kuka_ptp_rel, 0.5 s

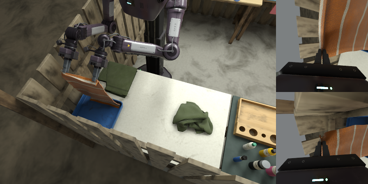R joints 19 -1 0 109 -16 -68 99, 661 -173 454, 85 12 -51, -51 -8 -86, 4. L joints 52 19 -64 100 9 -86 -30, 634 15 453, 85 11 -52, -51 -7 -86, 4. Torso joints 936. Base. Camera 899 511 1211, -35 -29 -89, -48 87 -9

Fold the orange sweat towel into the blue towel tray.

R: PTP_REL {A1 3.54, A2 0.49, A3 -1.16, A4 -4.70, A5 1.79, A6 0.62, A7 -0.11}
R: GRIP(4.1)
L: PTP_REL {A1 -0.20, A2 -1.43, A3 2.36, A4 -4.00, A5 -1.14, A6 2.88, A7 -1.25}
L: GRIP(3.5)
